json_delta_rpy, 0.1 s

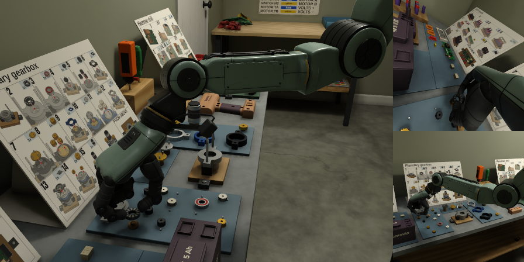R 758 111 27, 0 0 -100, 94 34 0, 10, tips 23 35 129, 24 75 131, 8 52 81, -13 49 73. Camera 753 659 437, -19 -89 -42, -98 21 0

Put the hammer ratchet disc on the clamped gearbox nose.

{"arm": {"position": {"x": 0.5, "y": -0.2, "z": -0.4}, "grip": 0.00, "middle": {"middle_x": 0.0, "middle_y": 0.0, "middle_z": -2.6}, "ring": {"ring_x": 0.0, "ring_y": 0.3, "ring_z": -1.9}}}
